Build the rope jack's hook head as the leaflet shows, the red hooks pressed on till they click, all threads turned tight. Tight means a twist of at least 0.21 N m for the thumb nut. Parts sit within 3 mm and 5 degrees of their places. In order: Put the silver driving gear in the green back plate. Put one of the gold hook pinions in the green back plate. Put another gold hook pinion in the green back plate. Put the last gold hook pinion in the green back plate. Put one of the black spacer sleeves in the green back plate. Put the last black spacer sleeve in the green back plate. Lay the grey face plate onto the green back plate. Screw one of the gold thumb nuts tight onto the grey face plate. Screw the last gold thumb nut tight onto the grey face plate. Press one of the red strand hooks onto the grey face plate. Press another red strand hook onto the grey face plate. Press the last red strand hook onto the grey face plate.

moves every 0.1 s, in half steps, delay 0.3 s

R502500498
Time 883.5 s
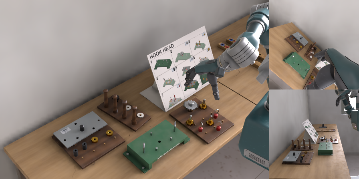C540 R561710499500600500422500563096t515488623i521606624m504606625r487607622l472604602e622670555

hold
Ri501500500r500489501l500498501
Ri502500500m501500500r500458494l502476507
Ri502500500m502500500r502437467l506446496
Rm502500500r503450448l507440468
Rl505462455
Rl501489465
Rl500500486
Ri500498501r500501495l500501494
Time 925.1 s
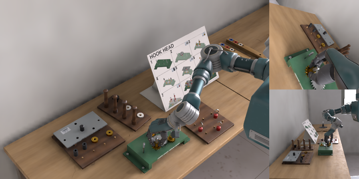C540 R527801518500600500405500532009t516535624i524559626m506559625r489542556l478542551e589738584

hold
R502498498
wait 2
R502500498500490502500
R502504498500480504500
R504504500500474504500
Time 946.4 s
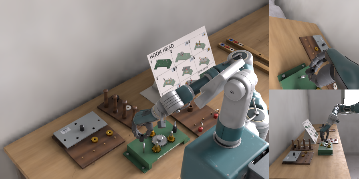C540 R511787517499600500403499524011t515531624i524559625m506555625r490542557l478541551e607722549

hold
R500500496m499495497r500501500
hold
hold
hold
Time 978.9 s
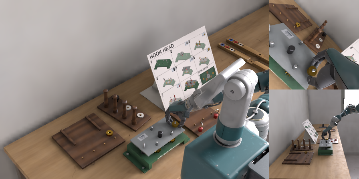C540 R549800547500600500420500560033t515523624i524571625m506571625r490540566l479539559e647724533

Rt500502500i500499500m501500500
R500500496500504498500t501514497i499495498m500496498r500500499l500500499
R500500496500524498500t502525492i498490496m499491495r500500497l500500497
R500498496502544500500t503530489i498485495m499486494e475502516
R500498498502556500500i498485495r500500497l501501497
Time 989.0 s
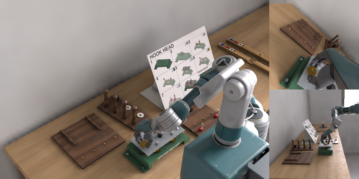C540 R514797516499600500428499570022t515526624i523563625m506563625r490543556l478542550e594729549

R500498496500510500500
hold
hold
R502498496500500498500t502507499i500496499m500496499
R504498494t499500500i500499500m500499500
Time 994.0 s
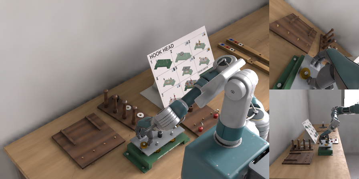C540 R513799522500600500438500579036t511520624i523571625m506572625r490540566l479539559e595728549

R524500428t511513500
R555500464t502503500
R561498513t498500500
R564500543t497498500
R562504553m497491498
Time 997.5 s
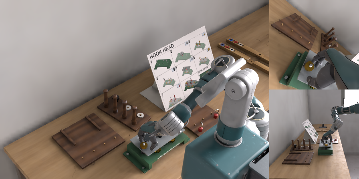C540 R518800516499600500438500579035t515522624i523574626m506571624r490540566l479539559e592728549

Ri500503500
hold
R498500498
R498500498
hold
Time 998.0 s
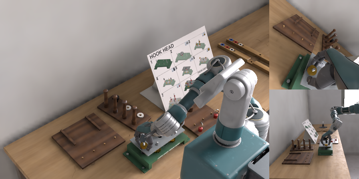C540 R514800515500600500438500579035t515522624i523572625m506572625r490540566l479539559e589728549

R500500498
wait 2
R506500530
R508500554
R492498531
R467498489
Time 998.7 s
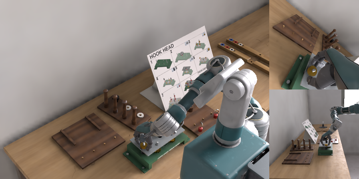C540 R514800516500600500438500579035t515522624i523572625m506572625r490540566l479539559e589728549

R451500462
R452498454
R481498431t515508501
R518498424t516515500
R553500462t505506500
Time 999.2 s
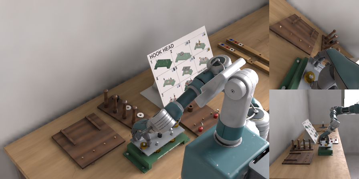C540 R510800519501600500438501579045t501512623i523572625m506572625r490540566l479539559e588728549

R563498513t499500500
R564500543t497498500
R562504549m497492498e581480508
R519504533i498499500m497485497
R473506520i493492499m499485496
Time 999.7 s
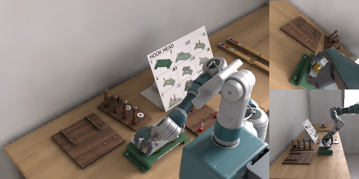C540 R515799510499600500437499578040t517523624i523572625m510584627r490540566l479539559e586730548

R458502499i496489499m500497499
Ri498493500m500502501
R492498495i500499500
Ri501502500
Rt500502500i501498500m500497500
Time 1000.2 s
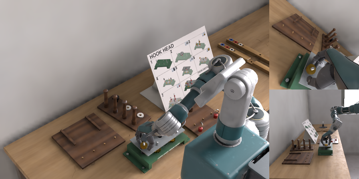C540 R515800516500600500438500579033t515522624i523571625m506570624r490540566l479539559e590728549

R500500498500502500500t500504500m500495500
R498500498m500495500
Rt499504500i500496500m500495500
Rt499499500i500496500m500495500
R500498496500502500500t500499500i500496500m500495500
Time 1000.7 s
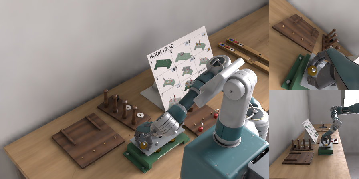C540 R514800516500600500439500579028t516524624i524568625m506568625r490540566l479539559e589728549

Ri500496500m500500499
Ri500495500
R500500496500506500500t501511498i499496499m500494498r500500499l500501499
R500500496502524500500t502520495i499492497m500489497r500500497l501500498
R500500496502544500500l501500497
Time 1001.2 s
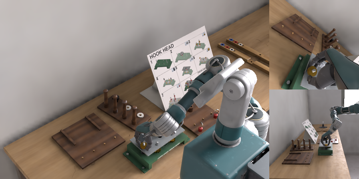C540 R513800516500600500440500580025t515524624i524563626m506565625r490540566l479539559e588728549

R500500496500556498500t502519494i498491496m499489495r500500497l501500497
R502500498500560498500t504521493i498490496m499486494r500500497e451520488
R504500498500562500500t506524492i498490496m499484493r500500497l500500498e443494486
R506498498500564500500t509526491i498489496m499482492r500500497l500500498e437470485
R506498498500564498500i498490497m498481492l500501498e434460481
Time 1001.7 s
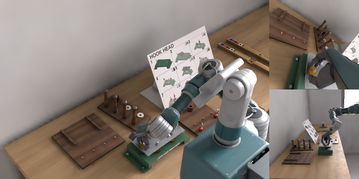C540 R513800515500600500468500595020t512528623i524561624m506565626r490540562l479539556e581732547

R508498497500564498500t512525491i498491497m498480491r500501497l500501498e440454481
R508498495500564498500t514526491i498492497l500501498e446454480
R508498495500560498500e452456480
R508498495500540498500t516525491m499479490r500501499l500501499
R508498495500518498500t517525491i496491496
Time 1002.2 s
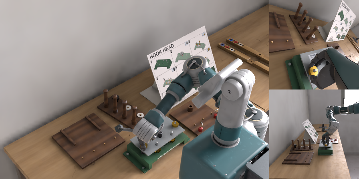C540 R513800516499600500522500598018t507529623i525559624m506566626r490541558l479540553e565725543

Rt519525491r499501499l500501499
hold
Rt513520494i497493497m498483493r500501499
Rt505507499i499498499m499494498r501500500
Rt500499500i500501500m500501500l500500501
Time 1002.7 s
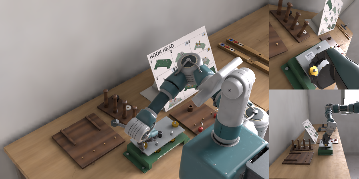C540 R513800516500600501543500590018t507529623i525559624m508566626r490542557l478541551e559720540

R508498495500506498500
R508498497t500498500i499502500m500501500
R504488498498502500500t500498500i499500500m500502500
R502474500t501494500i499505499m500505499r500499502l500499501e496446494
R513458507t504489501i499513500m499509499r499499504l501498503
R529450518t506485501i498519500m499513499l500499502
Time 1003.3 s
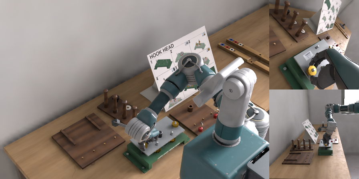C540 R514800515501600500545499589023t507527623i526564625m508568626r491542556l478542552e559720540

R559462533t506489501i499514501m499510500r499499506l501498503
R580476548l501498503
R590490553500502500500i499501500r500500504l501498503
R592496553t501499500r500500502l500500502
R590498551r500500502
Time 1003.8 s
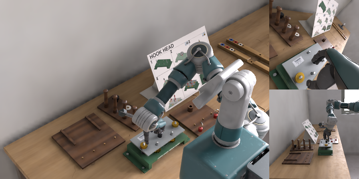C540 R523790520500600500545500590055t513512624i524582625m507582625r490540562l478539555e566709543

R590498551502502500500l500501501
R590498551l500500501
R590500553500504498500l500500501
R590500553
R590502551e640530471
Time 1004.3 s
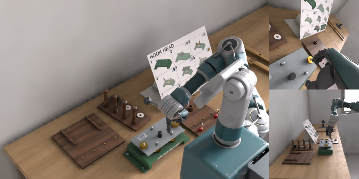C540 R547789535499600500546500589057t514511624i523582625m507583625r490540566l478539558e596706548

R590508549502502500500e639552459
R588518549e628556450
R576536544e597548452
R557550534502502500500e563536465
R531548518
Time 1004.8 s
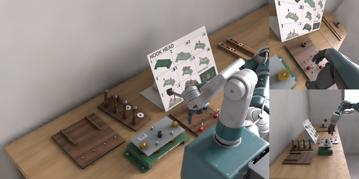C540 R571791549500600499548501588057t514511624i523582625m507583625r490540566l478539559e631712542

R513534507
R502520500
hold
R500502496
hold
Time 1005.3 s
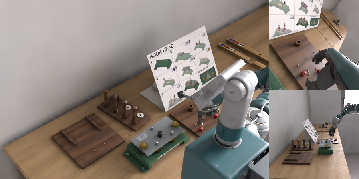C540 R581801556500600500549500587057t514511624i523582625m507583625r490540566l478539559e645721535

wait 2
R502510496t501506500i500495500m500495500
R502520496
R502530496t500505500i500495500m500495500
R500534496t500504500i500495500m500495500
R500536496t500504500m500495500
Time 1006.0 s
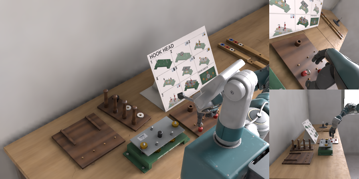C540 R581802556500600500549500587056t515511624i523582625m507583625r490540566l478539559e644721536

R500534496i500496500m500495500
R500530496t500503500i500496500m500495500e492516503
R500528498t500503500i500496500m500495500e496520500
R500524498t500504500i500496500m500495500e494518500
R500518498t500504500i500496500m500495500e498510500
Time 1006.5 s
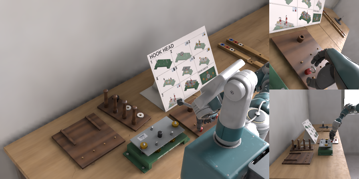C540 R581812555500600500549500587039t515519624i523573625m507573625r490540566l478539559e641723538

Rt500504500i500496500m500495500e500508498
Rt500504500i500496500m500495500
Rt500504500i500496500m500495500
Rt500504500i500496500m500495500
Rt500504500i500496500m500495500
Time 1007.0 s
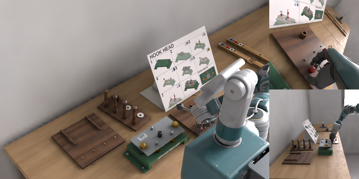C540 R581817555500600500549500587027t515524624i523567625m507565625r490540566l478539559e639727538

Rt500504500i500496500m500494500
R500500496t500504500i500496500m500494500
Rt499500500i500496500m500499499
Rt500503499i500499500m500498499
Rt500510497i499497498m499496497r500501498l501501499
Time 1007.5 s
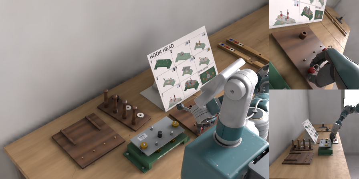C540 R581817555500600500549500587015t516530624i523561625m507558626r490540566l478539559e639727538

R500496498t501513496i499496498m499494497r500500497l501501497
R500484498t501511497m499495498r500500497
R498468498i499494499r500500497l501501498
R482448501500502500500m500496499r500500497l501501498
R462432507i499494498r500500497l500500498
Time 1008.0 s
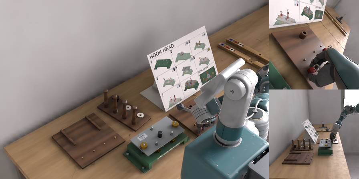C540 R581817555500600500549500587010t515532624i523560625m506555625r490540564l479539558e639727538

R433434513500504498500t501510497i499493497r500500497l500500498
R409446517r500501497l500500498
R393458514500504500500i499494498l500501498e403486542
R390466507500504500500r500501498l500501498e395486536
R391468491502504500500r500501498e392486531
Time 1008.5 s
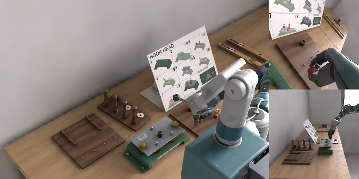C540 R575804557500600500550500587010t515532624i524560625m506554625r490540560l479540554e637724540

R393468472502504500500t501511497i499493498m500496498l500501499
R400468452500504502500t501512496i498492497m500495497r500501499
R407472437500504502500t501514496i498491497m500494497r500501499
R416480430500504500500
R425490434500504500500m500495498
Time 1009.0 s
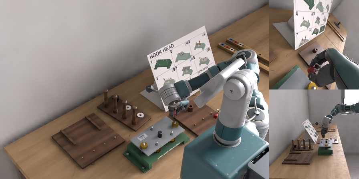C540 R546795557501600500553499585010t515532624i524560625m506555625r490542557l478541551e609720549

R448504454
R474514474
R491514489
R496508494
R498502496e475448494
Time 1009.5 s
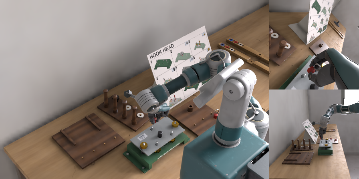C540 R525791542500600500556500583009t515533624i523560625m507554625r490542556l478542551e585722549

hold
Re480446496
Re480446496
Re480446496
hold
hold
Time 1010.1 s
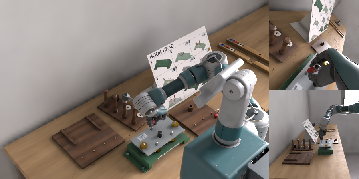C540 R524794541500600500556500583009t516533624i523560625m507554625r490542556l478542551e583723548

Re479446494
R500498496
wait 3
R499504492504500498500
R499510490508500495500e478494496
R497514490e473490494
R498514496504500500500e486490497
R502518498e492492499
R502520498500500500500e494498498
Re494498498
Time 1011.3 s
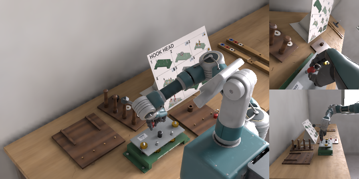C540 R524795540502600503556496583009t516533624i523560625m507554625r490542556l478542551e579722548

R500504496
hold
hold
R500502498t501517495i498489496
R500504498t502524491i498485494m499491496e492492499
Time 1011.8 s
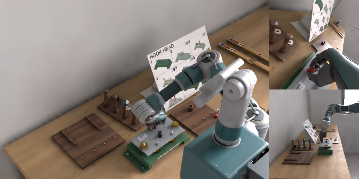C540 R524799540502600504556496583009t516533624i524560625m507554625r490542556l478542551e578721547

R500510496t503525490i497484494
R500516498t503526489i497483493m499490495
R500518498t504525490m499491496
R500520498i497482493
R500518498m500494498
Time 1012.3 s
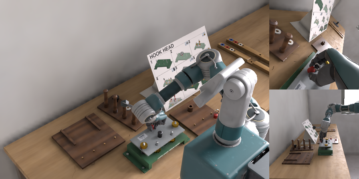C540 R524799540502600504556496583006t515534623i524560625m506552624r490542556l478542551e577720547

Rt508524490i496481492m500497499e492494499
hold
hold
R500504498
R500498498t510523491i494480492m500499500
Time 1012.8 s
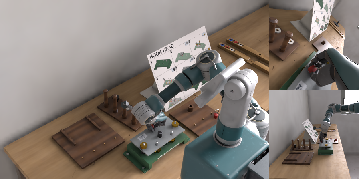C540 R524801540502600504556496583001t512537623i525559625m506547623r490542556l478542551e576720547

R500492498
R498488498i493480491
Rt510522491m499493495
hold
hold
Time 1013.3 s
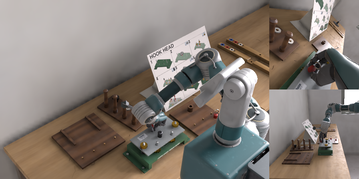C540 R524800540502600504556496583001t513537623i528559625m506548623r490542556l478542551e576719547

hold
Rt511522490i493479490
Rt506512496i496489496m501498499
R500494498500502500500t500501500i502499500m500501500
Rt499501500i506499500
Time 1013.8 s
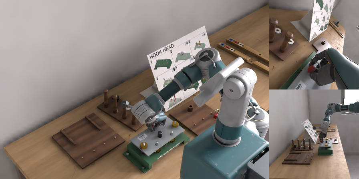C540 R524800540502600503556496583000t513537623i526560626m504545621r490542556l478542551e576718547

Rt498500499i503500499m499503500
R500492496t499500499i501501499m499503500
R500480496t500499500i501502500m499504501
R502458498t501492500i499508500m499515503r500500503l501498502
R502436498t502484501i498513500m500521504r500499504l500499503e508448497
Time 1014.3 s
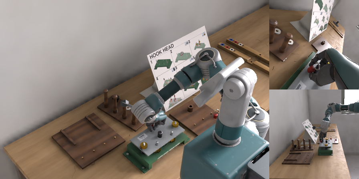C540 R524799540502600504556496582005t513534624i526562626m504546621r490542556l478542551e576718547

R516430505500498500500t502482501i499515500m501520503r500497504l500498506e524434498
R543438517500496500500t501484501i498514500m502520502r500499505l500499504e558442503
R573460532500496500500t501491500i499508500m503515501r500499505
R591488541498494500500m502510500l501500502
R598510544498494500500
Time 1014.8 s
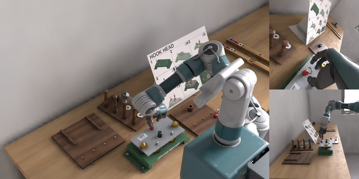C540 R525788541502600504556496583036t514520624i525575626m503567625r490541560l478540554e579709547

R598518544500494500500r500500502l500500502
R596520543500494498500e624528490
R596520543500494498500e623530480
R598520544500494500500
R596520545500494502500e627544456
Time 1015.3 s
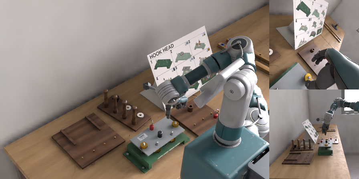C540 R548785551501600503552497585057t515511624i524583626m506582625r490540565l479539558e607706548

R596520543498494500500e620550448
R598522544498494500500e610546439
R598520544500494500500e601534432
R598524542500494500500
R594524543500494500500
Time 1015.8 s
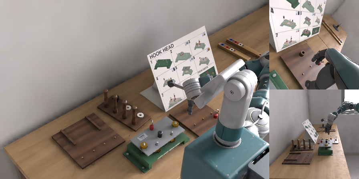C540 R570790562500600501547499588057t515511624i524583626m506582625r490540566l478539559e639716539

R585530539
R566532529502496500500
R539530517
R517522507
R504512502
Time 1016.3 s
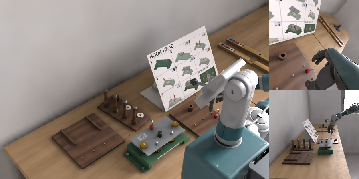C540 R598797575500600500542500591057t515511624i524583626m506582625r490540566l478539559e660723522

R500504498500500500500
hold
hold
R500498498
hold
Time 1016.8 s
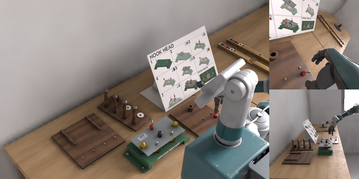C540 R603803578500600500541500591057t515511624i524583626m506582625r490540566l478539559e662724520

R500504498t500505500i499495500m500495500
R500514496
R500524496t500505500i500495500m500495500
R500530496t500504500i500495500m500495500
R500534496t500504500i500494500m501495500
R500534496t500504500i500494500m501495500
R500532498t500504500i500494500m500495500
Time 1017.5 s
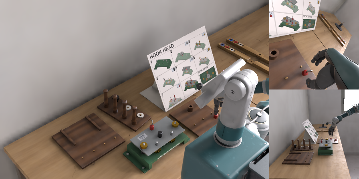C540 R603806578500600500541500591047t515516624i524577626m506577625r490540566l478539559e661724521

R500528498t500504500i500494500m500495500
R500524498t500504500i500494500m500495500
R500520496t500505500i500494500m500495500
R500512496t500505500i500494500m500495500
Rt500505500i500494500m500495500
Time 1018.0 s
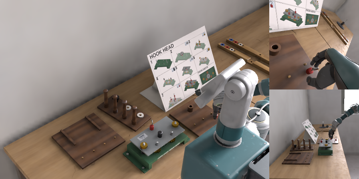C540 R603815578500600500541500591032t515521625i524568626m506569625r490540566l478539559e658723524

Rt499505500i500494500m500495500
Rt499505500i500493500m500495500
Rt500505500i500493500m500495500
Rt500501500i500498499m500495500
Rm500495500
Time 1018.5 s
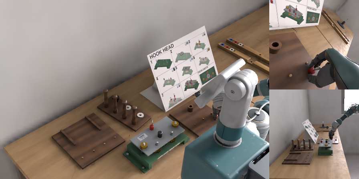C540 R603817578500600500541500591016t515529625i524559626m506561625r490540566l478539559e656724526

Rm500494500
Rt501504499i499497499m500499499
Rt501511498i499495499m500498498r500500499
Rt501516496i498492498m499496497r500500497l501500497
R500492498t501517495i498491497m499494497
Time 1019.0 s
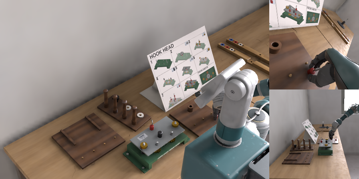C540 R603817578500600500541500591012t515528625i524557626m507554626r490540566l478539559e657724526

R500478498500498500500i498490496m499493496r500500497
R491464493500492500500r500500497l501501498
R478454482500482500500l501501498
R464452471500472502500i498491497m500493497r500500497l500500498
R453456464500466502500r500500497l500500498
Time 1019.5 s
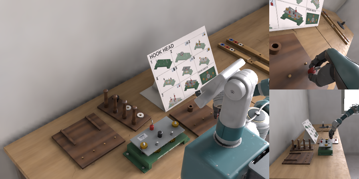C540 R603816578500600500541500591009t514531624i524556626m506555625r490540563l479539556e657724525

R447464458500464500500
R445470458500464500500t502516496r499501497l500501498
R447476458500462500500
R449478460500462500500t502516495l500501498
R451478460500464500500t502517495r500501499l500501499
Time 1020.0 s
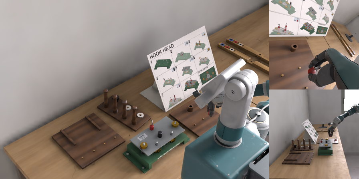C540 R592804570500600500514500599009t514531624i525556626m506555625r491540559l479540553e662723520

R449478460500464502500i497490496m499492496r500502499
R451480462500462502500
R451480462500462500500
R451478462500464500500
R451478462500464500500
